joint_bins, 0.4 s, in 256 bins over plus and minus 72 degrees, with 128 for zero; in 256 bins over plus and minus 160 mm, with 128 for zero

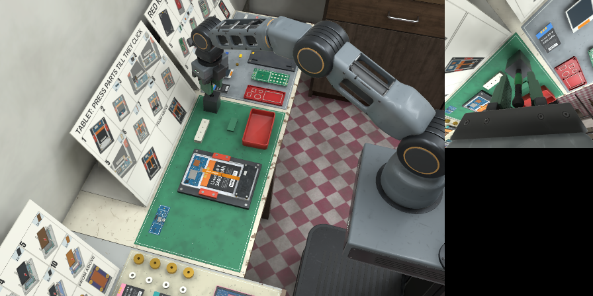R joints 20 62 54 0 65 9, 634 -208 97, -1 0 -100, -49 -87 0, 32. Torso joints 522. Base. Camera 294 742 1121, 19 -57 -80, -96 -30 -1

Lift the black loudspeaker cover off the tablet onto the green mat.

126 113 139 128 132 119 105 128 128 128 128
